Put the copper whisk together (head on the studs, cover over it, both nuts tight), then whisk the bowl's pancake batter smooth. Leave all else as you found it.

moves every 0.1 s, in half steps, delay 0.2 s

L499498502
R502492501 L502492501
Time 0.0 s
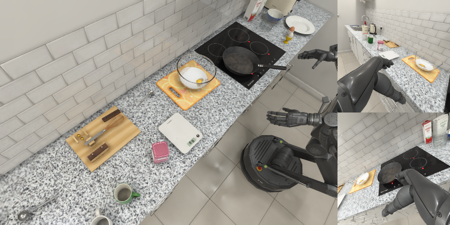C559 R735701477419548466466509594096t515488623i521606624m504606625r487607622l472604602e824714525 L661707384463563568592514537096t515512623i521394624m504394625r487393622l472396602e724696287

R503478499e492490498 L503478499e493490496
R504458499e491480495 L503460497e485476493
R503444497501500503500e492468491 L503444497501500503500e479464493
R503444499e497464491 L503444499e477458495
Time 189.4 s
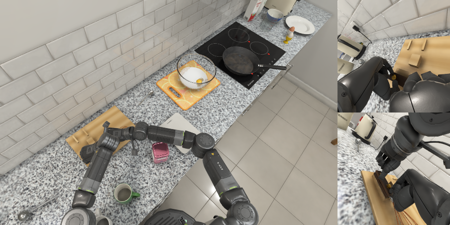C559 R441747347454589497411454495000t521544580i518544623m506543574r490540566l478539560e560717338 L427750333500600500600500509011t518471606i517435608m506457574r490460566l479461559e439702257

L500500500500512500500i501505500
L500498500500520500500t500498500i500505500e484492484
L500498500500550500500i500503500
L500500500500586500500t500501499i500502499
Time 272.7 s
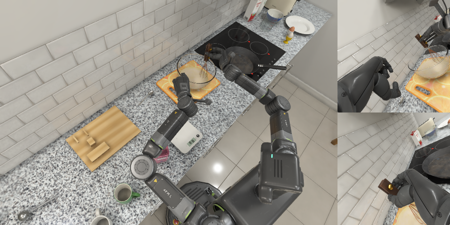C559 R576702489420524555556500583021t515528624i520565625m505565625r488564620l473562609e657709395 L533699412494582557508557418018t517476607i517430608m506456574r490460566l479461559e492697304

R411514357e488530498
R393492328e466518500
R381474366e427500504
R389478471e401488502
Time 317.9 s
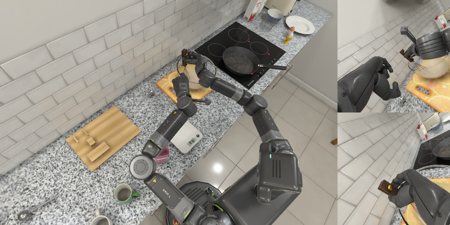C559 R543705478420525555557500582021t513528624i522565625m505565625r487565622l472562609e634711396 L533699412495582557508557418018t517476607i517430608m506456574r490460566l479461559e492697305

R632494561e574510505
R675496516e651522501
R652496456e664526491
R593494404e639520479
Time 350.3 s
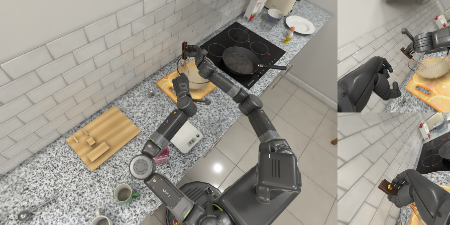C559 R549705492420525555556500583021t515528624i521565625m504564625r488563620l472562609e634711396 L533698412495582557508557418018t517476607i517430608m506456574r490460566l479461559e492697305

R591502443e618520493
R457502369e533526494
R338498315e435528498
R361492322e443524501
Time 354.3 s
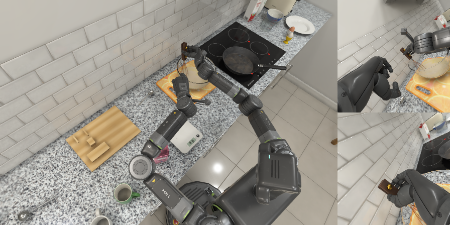C559 R548705491420524555557500582021t516528624i522565625m504564625r488563620l472562609e633711395 L534698412494582557507557418018t517476607i517430608m506456574r490460566l479461559e492697305

R611494455e630520493
R567496446
R529494467
hold
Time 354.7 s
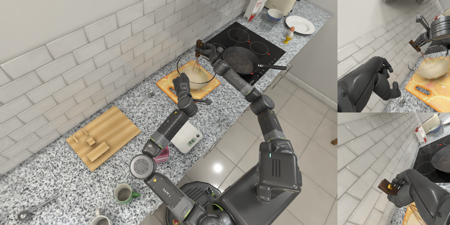C559 R571704491420524555557500582021t516528624i522565625m504564625r488563620l472562609e655714395 L534698412494582557507557418018t517476607i517430608m506456574r490460566l479461559e492697305

hold
hold
hold
hold
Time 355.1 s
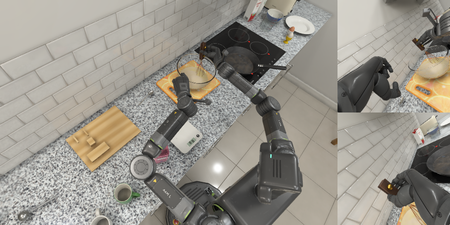C559 R572705489420524555557500582021t516528624i522565625m504564625r488563620l472562609e656714395 L533698412494582557508557418018t517476607i517430608m506456574r490460566l479461559e492697305

R504494495t502536484i498478491r501495498
R505494497
R507494498
hold
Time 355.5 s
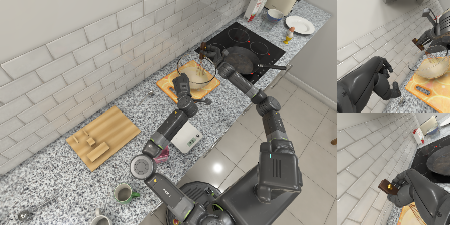C559 R573704489420524555557500582021t515528624i520565625m504564625r488563620l472562609e656714395 L534698412494582557507557418018t517476607i517430608m506456574r490460566l479461559e492697305

hold
hold
hold
hold
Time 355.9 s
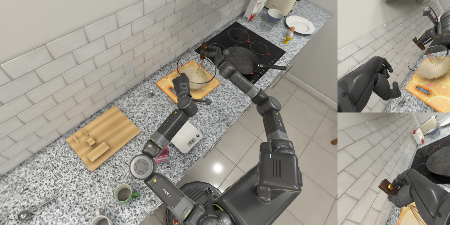C559 R574704489420524555557500582021t515528624i519565625m504564625r489563620l472562609e657714395 L534698412494582557507557418018t517476607i517430608m506456574r490460566l479461559e492697305

hold
hold
hold
hold
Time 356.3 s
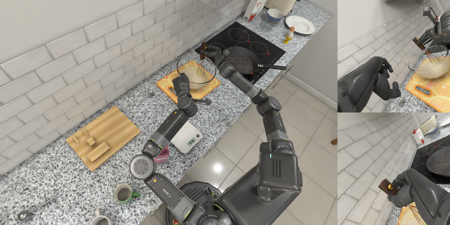C559 R574704489420524555557500582021t515528624i519565625m503564625r489563620l472562609e657714395 L534698412494582557507557418018t517476607i517430608m506456574r490460566l479461559e492697305

hold
hold
hold
hold
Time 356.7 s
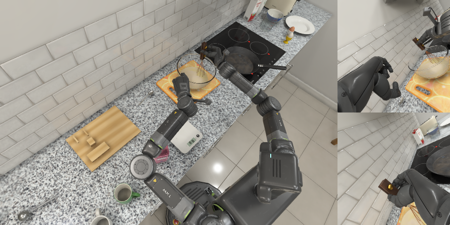C559 R574704489420524555557500582021t515528624i519565625m504564625r489563620l472562609e657714395 L534698412494582557507557418018t517476607i517430608m506456574r490460566l479461559e492697305

R397500415e448512505
R317502342e400522506
R359498330e439524502
R494490385e531514495
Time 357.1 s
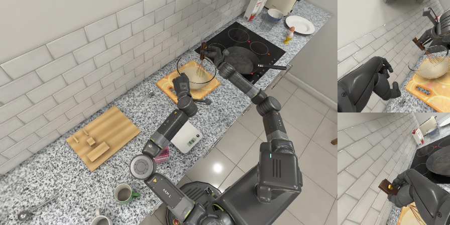C559 R564705481420524555557500583021t515528624i519565625m503564625r489563620l472562609e649716395 L535698413494582557507557418018t517476607i517430608m506456574r490460566l479461559e492697305

R606492458i501479492m501490496r500495499e607502488
R641498507e624492480
R630498560
R594498593
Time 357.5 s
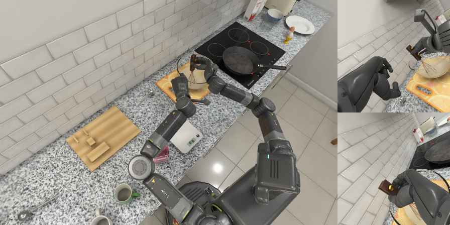C559 R563704462420524556557499582021t513528624i520564625m504565625r488564621l472562609e661717393 L533698412495582557507557418018t517476607i517430608m506456574r490460566l479461559e492697305

R542500614
R483502601e443492515
R364504512r500495498e373502525
R272498426e318506518
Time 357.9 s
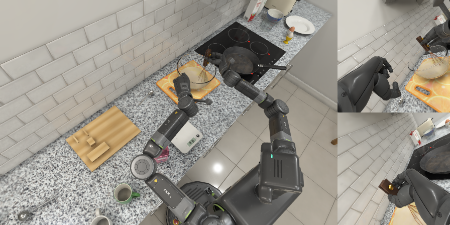C559 R578704481420524555557500582021t515528624i520565625m504564625r488563621l472562609e663715393 L534698412494582557507557418018t517476607i517430608m506456574r490460566l479461559e492697304

R290490442e326498506
R392484531e373478498
R507488603e444470499
R567496613e487472502
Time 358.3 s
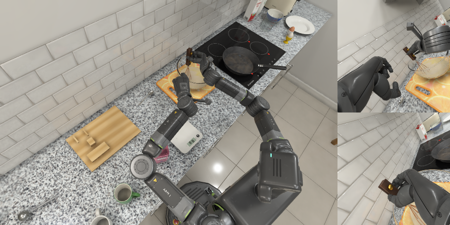C559 R544704477420524555557500582021t514528624i520565625m504564625r488563620l472562609e634714395 L533698412495582557508557418018t517476607i517430608m506456574r490460566l479461559e492697304

R613496588e542486507
R632496548e586502506
R632498493e623516501
R593500443e623522490
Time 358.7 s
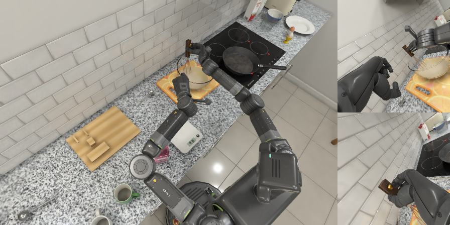C559 R557704496420524555557500582021t515528624i520565625m504564625r488563620l472562609e639711396 L534698413494582557507557418018t517476607i517430608m506456574r490460566l479461559e492697305

R457502369e536530492
R340500317e435530498
R361494322e445524502
R487488383e529512494
